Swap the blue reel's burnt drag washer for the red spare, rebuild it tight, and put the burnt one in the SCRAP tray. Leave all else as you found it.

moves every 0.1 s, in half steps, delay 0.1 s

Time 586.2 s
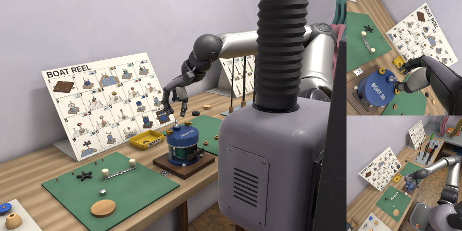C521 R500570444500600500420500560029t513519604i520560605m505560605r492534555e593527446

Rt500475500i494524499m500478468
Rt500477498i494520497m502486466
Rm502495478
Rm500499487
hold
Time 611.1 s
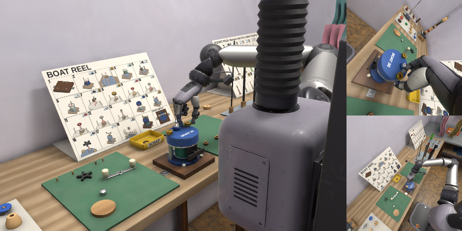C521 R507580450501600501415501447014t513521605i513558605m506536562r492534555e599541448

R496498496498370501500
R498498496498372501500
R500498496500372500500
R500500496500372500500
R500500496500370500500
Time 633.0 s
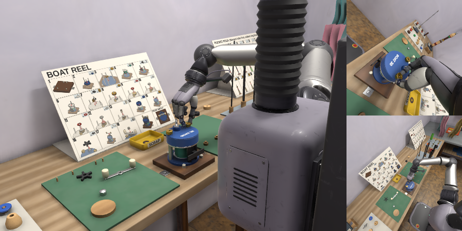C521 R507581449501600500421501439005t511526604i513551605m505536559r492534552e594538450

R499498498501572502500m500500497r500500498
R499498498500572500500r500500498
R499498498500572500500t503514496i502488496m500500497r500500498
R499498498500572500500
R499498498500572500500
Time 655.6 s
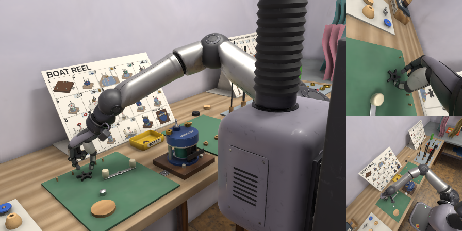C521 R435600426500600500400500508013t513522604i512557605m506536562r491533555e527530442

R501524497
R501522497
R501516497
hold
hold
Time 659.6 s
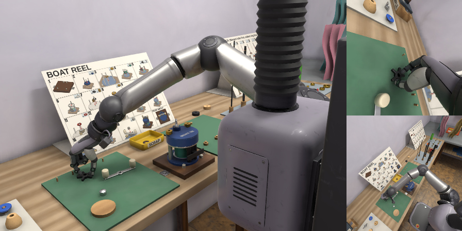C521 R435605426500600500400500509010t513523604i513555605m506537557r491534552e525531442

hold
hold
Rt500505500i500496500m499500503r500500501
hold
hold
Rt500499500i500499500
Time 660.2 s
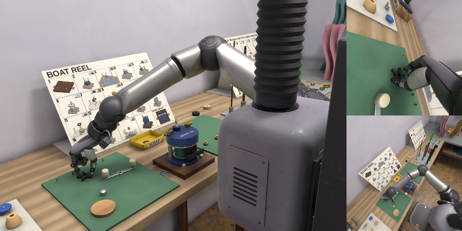C521 R435605426500600500400500509007t513526605i513554606m505536563r491534555e525531442

Rt501504499i501495499m500500499
Rt501508498i501491498m500500497r500500497
hold
Rt500508498i501491497m500500497
Rt500508498m500500497r500500498
Rr500500498
Rm500500497r500500498
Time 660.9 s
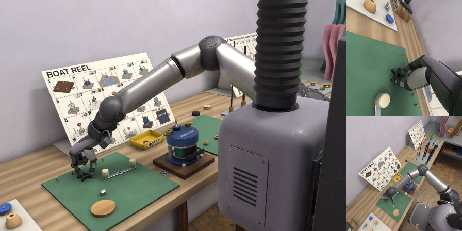C521 R435605426500600500400500509006t513526604i513553605m505537558r491534551e525531442

hold
Rm500500497r500501498
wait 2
R499490498m500501498r500501498
R502474499500496500500
R507452501500470500500e527512522
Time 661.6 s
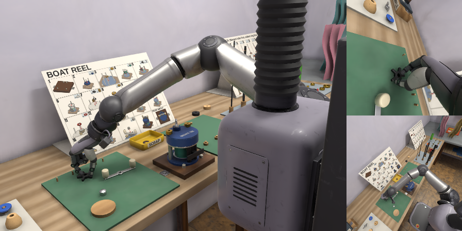C521 R435604426500600500400500508006t513526604i513553605m505537554r491535548e525531442

R515434504500442500500e543534541
R533424508498420501500e555550551
R549420513498412501500e555550546
R566426516498410501500e550544537
R574432519500410500500e543536528
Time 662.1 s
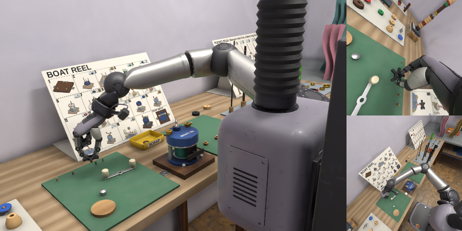C521 R442590428501600500407501462006t512526604i513553605m505538553r491536547e534537450

R581440519500410500500
R587446521500410500500
R590452522500410500500
R592458523500410500500
R592462523499410498500e509506504
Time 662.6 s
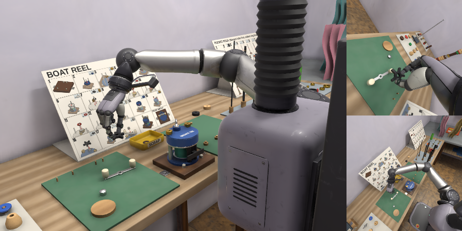C521 R460578433499600500451500413006t512526604i513553605m505538553r491536547e542542454

R594466522499410498500e511502504
R597470523501410497500e511502504
R597474523501410497500e513496503
R595478524501410497500e518482500
R592482523501410497500e523464497
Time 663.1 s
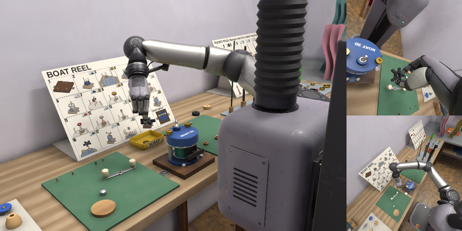C521 R480571438499600500516500401006t512526604i513553605m505538553r491536547e545543455

R583488518501410497500e524444490
R573494515501416497500e521422480
R555502512501440497500e523430479
R542508508e526450485
R525508505e519476493
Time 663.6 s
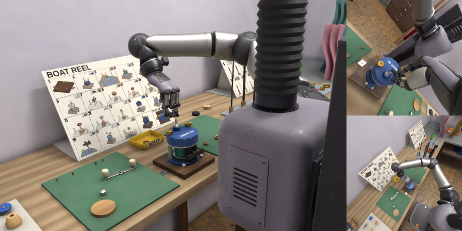C521 R496570443500600500568500427006t512526604i513553605m505538553r491536547e550531453

R513504503
hold
hold
Rt501509497i501492498r500501499
hold
R496498497
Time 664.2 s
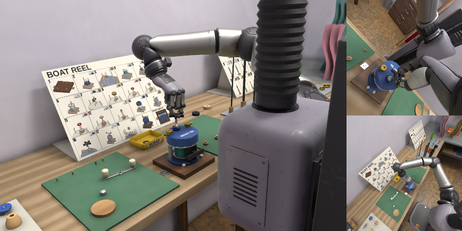C521 R499571443500600500569500428006t512526604i513553605m505538553r491536547e553528452

R496498497502502499500e497490495
hold
R498500496
R498504496
R499508498e501494497
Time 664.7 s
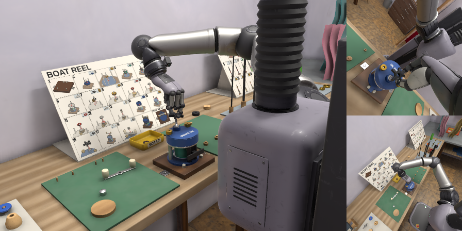C521 R498571443501600500569500427006t513527604i513553605m505538553r491537546e552527452

R499510498e500490496
R499510498e501488493
R501512497e499490494
R499512498e500492496
R499512498e499496498
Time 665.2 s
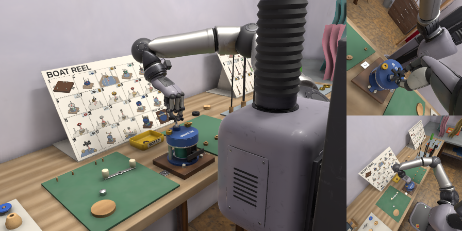C521 R498573443501600500569500427006t513527604i513553605m505538553r491537546e552525451

R499512498
R501512497
R501512497
hold
R499504498
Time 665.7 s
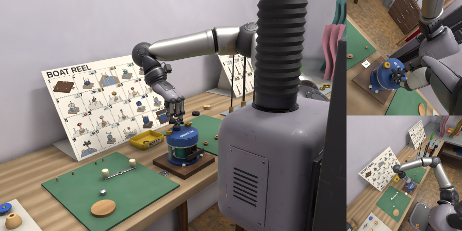C521 R498576443500600500569500427006t512527604i513553605m505538553r491537546e552525451

hold
hold
hold
R499498498501536502500
R497500499501570502500
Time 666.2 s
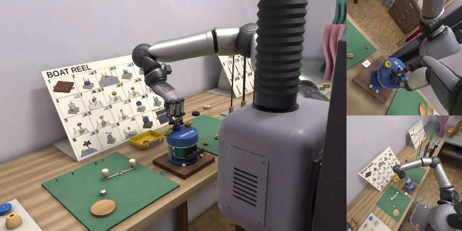C521 R498577443501600500568500427006t512526604i513553605m505538553r491537546e552525451

R498498501501596502500
R498498501500602500500
R498498501500604500500
R498498501498604501500t503508498
R499498503498604501500
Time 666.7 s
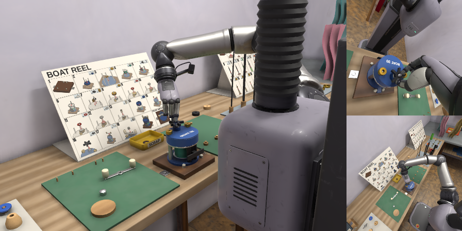C521 R498577444500600501504501400006t511526604i513552605m505538553r491537546e563525452

R499498503498604501500
R501500502500602500500
R501500502500602500500
R503500501500602500500e579502474
R503498501500604500500
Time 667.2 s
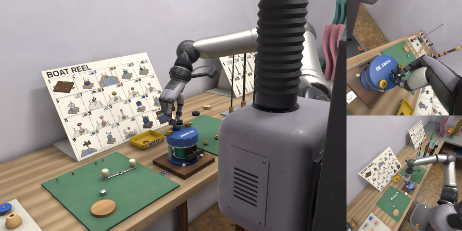C521 R498577445501600501432501426006t512526604i513552605m505538553r491537546e581525449

R503498501500604500500e562494468
R504500498500604500500e555498472
R504500498501604502500e544506480
R504500498501604502500e529506487
R503498496500604500500e513502495
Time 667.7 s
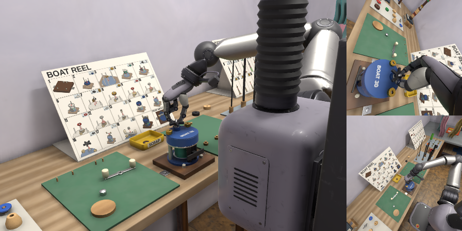C521 R499577446501600500400501496006t512526604i513552605m505538553r491537546e595525443

R503498496500604500500t504509498i501493498e492496502
R503500496500604500500e474492511
R503500496503606501500e454486516
R503498496503606501500e435470513
R502498495502606499500
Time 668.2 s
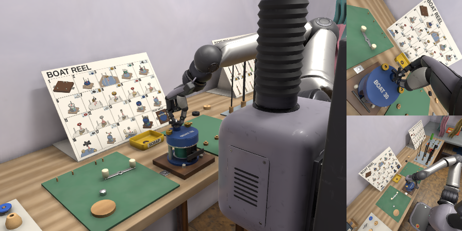C521 R500577445500600500426500567006t512527604i513553605m505538553r491537546e593524444

R502498495502606499500
R500498496502600499500e404432479
R500500496502570499500
hold
hold
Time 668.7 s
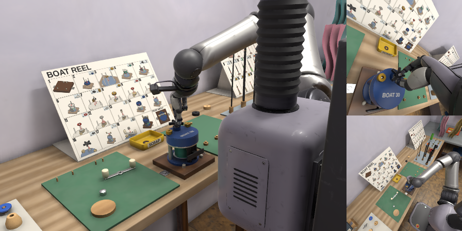C521 R501577445499600500484500599006t513527604i513553605m505538553r491537546e575512442

hold
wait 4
R497500499500502500500
hold
hold
hold
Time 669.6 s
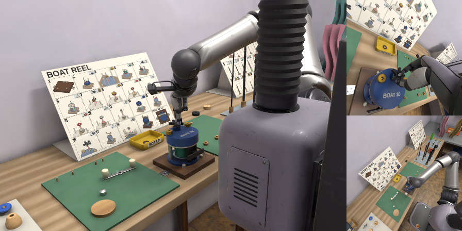C521 R501577445500600500487500599006t513527604i513553605m505538553r491537546e574511441

Rt501504499i501496499
Rt501500500i500500501
Rt500498500i500502500
Rt500497500i500503500
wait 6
R498492496
R499486494499500498500
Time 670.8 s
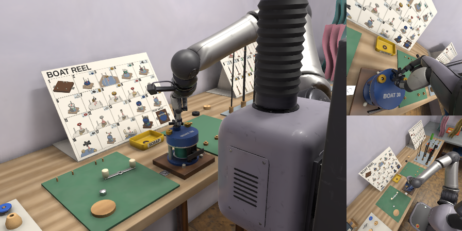C521 R500577445500600500487500599011t512523604i513557606m505538553r491537546e574511441

R500480496
R499480498500494500500t501499500m500500501r500499501
R498484501500462500500t500499500m500499505r500498505
R498490501500424500500t500498500m500500505r500498505
R498496501500398500500m500500504r500498506e593578529
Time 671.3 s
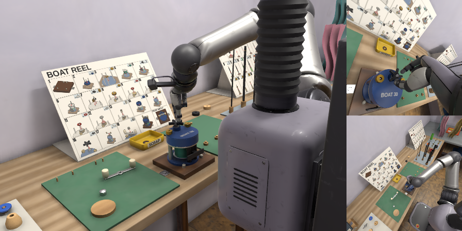C521 R500574444500600500481500598011t513523604i513557606m505537554r491535548e576511441

R497498504500388500500m500500502r500499505
R497500504501386502500m500500502
R495500503501386502500
R494500501501386502500m500500502
R494500501500386500500m500500502
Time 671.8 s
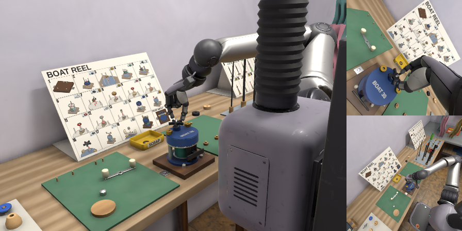C521 R500574445501600499416501554013t513522604i513557606m505537559r491534555e594529446

R494498501501386502500
R494498501501386502500m500500502e482522518
R494498501501386502500
R493500499501386502500
R494498496498384501500m500500501
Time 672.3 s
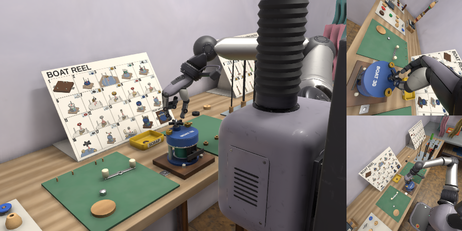C521 R499574445501600500404501472013t513522604i513557606m505537561r491534555e594536449

R495498494498384501500
R495498494498384501500e413492524
R495500494499386503500e407494520
R496500493500386500500e405498516
R497498495500386500500e406494509
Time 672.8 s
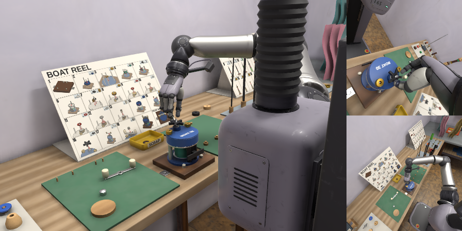C521 R498574445501600500459500409013t513522604i513557606m505536562r491534555e577534454

R499498494500386500500
R499498494500386500500
R501500493500386500500
R501500493500392500500
R500508496500426500500
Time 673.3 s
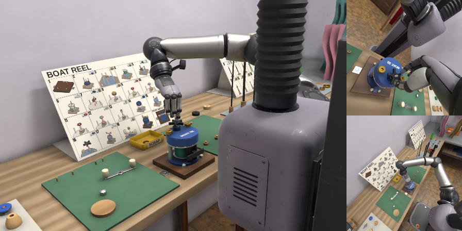C521 R498574444500600500543500410013t513522604i513557606m505536562r491534555e558532455

R500514496500462500500
R501520497
R501518497502504499500
R500512500502540499500
R498504501500578500500
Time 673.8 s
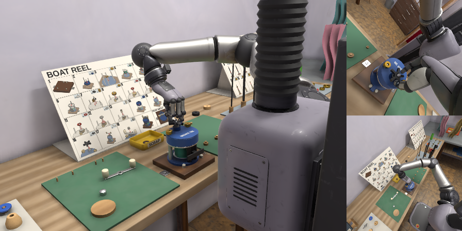C521 R498577443500600500570500429013t513522604i513557606m505536562r491534555e552533454

R499500503500606500500
R499498503500616500500
R499498503500620500500
R500498504500620500500i499500500
R502498504500620500500
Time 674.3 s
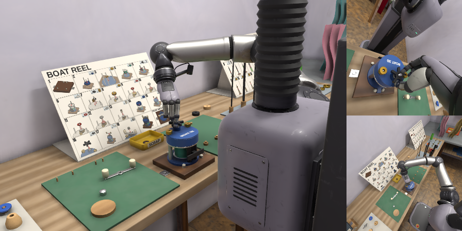C521 R498578444501600501506501400013t511521604i513557606m505537562r491534555e566533455

R504498503500620500500t502500500
R503498501501620502500i500499499e599516479
R503498501501618502500t503500500
R504498498499618503500t503500501
R504498498499618503500
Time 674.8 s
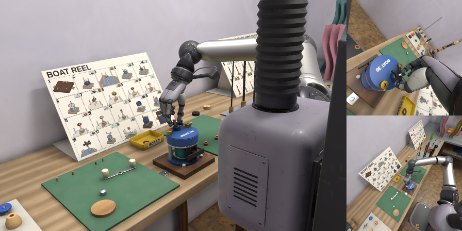C521 R499578446502600501425502433013t512522604i513557605m505537562r491534555e586535452

R504498496501620502500t501503500i500498500e554504475
R504498494501620502500t501507498i501494499m500500498r500501498
R502498495501620502500t501508498i501493499m500500497r500500497
R502498495501620502500t502506499e490460489
R502496495503620501500t502502500i500497500m500500497r500500498
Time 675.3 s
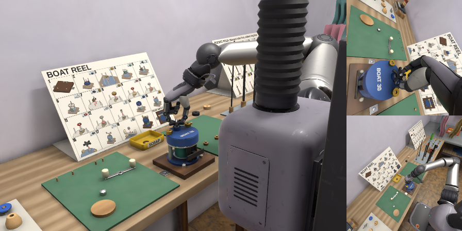C521 R500578445502600500401502516008t511525604i513555605m505537561r491534553e597534447

R502496495503620501500t502500500i500498500m500500497r500501498
R501496493503620501500i500499500e419408482
R501498493503620501500t502499500m500500499
R501498493504620500500m500500501r500500501
R501498493504610500500t502499500i500499499m500500502
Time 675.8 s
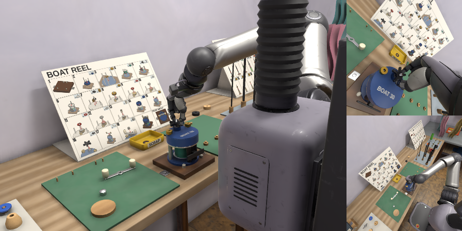C521 R500578445501600498451502587008t511526604i513556605m505537557r491535551e584517444

R499498494504564500500r500499502e435464481
R498498496502514499500i500499500m500500502
R499498498500488500500t501499501i500499500
Rr500500501
hold
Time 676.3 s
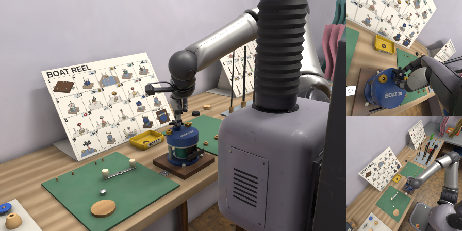C521 R501578444500600500491500600009t512525604i513556605m505537559r491534553e572509440

Rm500500501
Ri500498500
R499498498
R499492498t501501500
R499484498
R499478498
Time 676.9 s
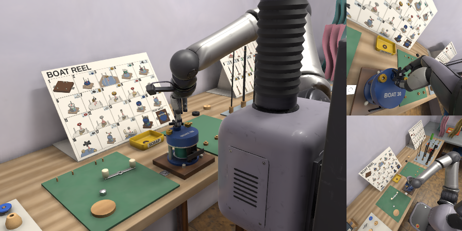C521 R500577444500600500489500599009t512524605i513556606m505536560r491534553e573510440

R499478498500492500500
R498484501500460500500t500497500i500502500m500500502r500500502
R499492503500424500500
R499498503500400500500e594578531
R499500503500390500500
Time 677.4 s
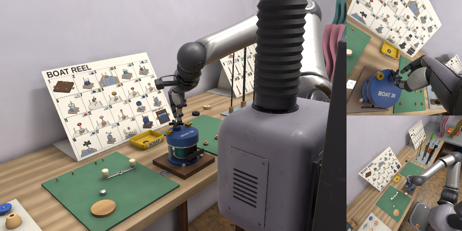C521 R500574444501600499462501592012t512523605i513557605m505536562r491534555e580512441

R496500502500386500500
R495498503501386502500
R495498503501386502500
R495498503501386502500
R494498501501384502500
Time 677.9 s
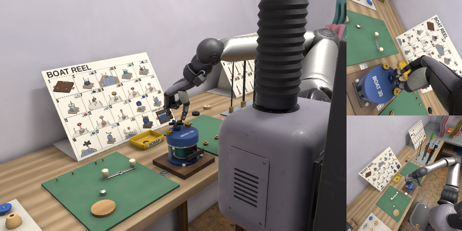C521 R500574445501600499405501532013t512522605i513557605m505536562r491534555e596531446

R494500501501384502500
R493498499501384502500e463510523
R493498499501384502500
R494498496500384500500
R494500496498386501500
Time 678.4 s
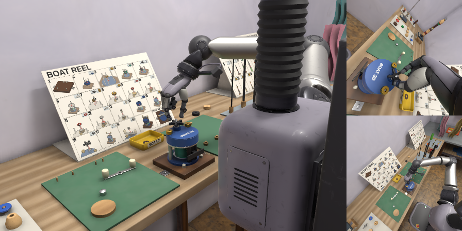C521 R499574445501600500414501448013t512522605i513557605m505536562r491534555e591535450

R495500494498386501500
R495500494498386501500
R496498493501384502500
R496498493500384500500e404496510
R498498492500386500500e409500506
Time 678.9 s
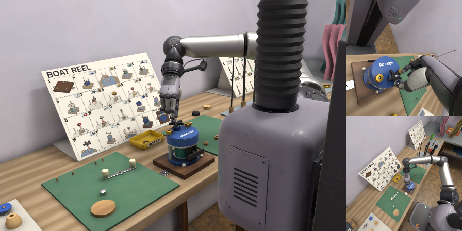C521 R498574445500600500484501401013t512522605i513557605m505536562r491534555e573532454

R499500494500386500500
R501500493500386500500
R501500493500392500500e433472482
R502506495499424498500e454468480
R501514497
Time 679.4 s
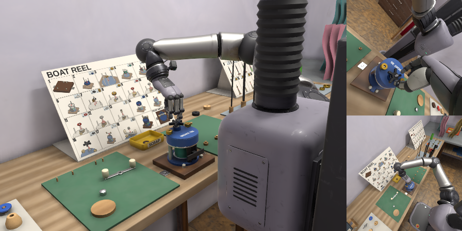C521 R498574443500600500563500422013t512522605i513557605m505536562r491534555e555531454

R501518497e492488493
R499518498500504500500e499488494
R499510498501540502500e518484495
R498504501503578501500
R499500503503606501500
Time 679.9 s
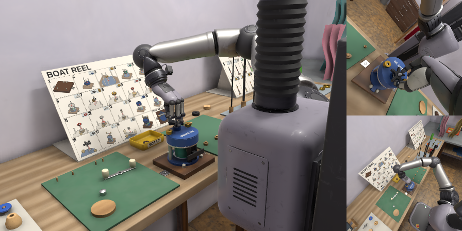C521 R498578443500600500561500421013t512522605i513557605m505536562r491534555e552527451

R500500504500616500500
R500498504500618500500
R500498504498620501500
R501498502500620500500t502500500i499499500
R503498501498620501500
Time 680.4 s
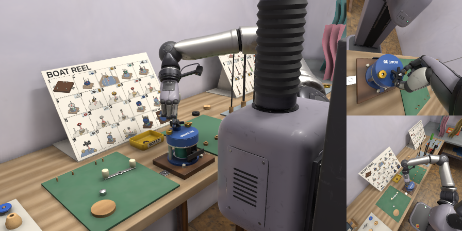C521 R498578445501600501479501402013t511522604i513558606m505536562r491534555e569526452

R503498501500618500500t503499500e600512481
R504498500501618502500
R504498498501618502500i500498499e585506468
R505498497501618502500t503499500e572510470
R503498496501616502500e555502472
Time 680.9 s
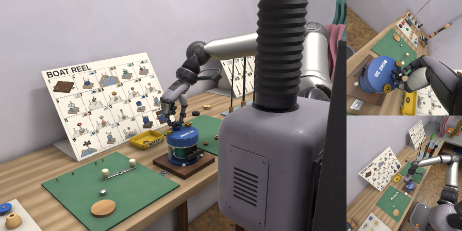C521 R499578446501600501410501456013t512521604i512557605m506536562r491534555e589527447

R503498496501614502500
R502498495501614502500e510440457
R504498494501614502500e489432461
R504498494503614501500i500501500e470450481
R502498495503616501500t502501501e451470505
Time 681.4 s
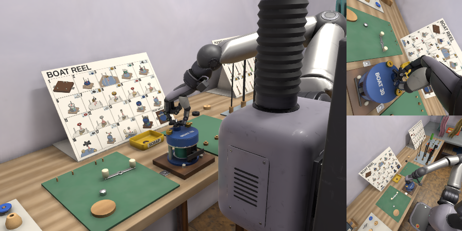C521 R500578445501600499408501539013t513521604i512556605m506536562r491534555e595520440

R500498496503620501500i500501501e429484523
R500498496503620501500e407474520
R498498496504620500500t502501500e391456501
R497496495504616500500i500499500
hold
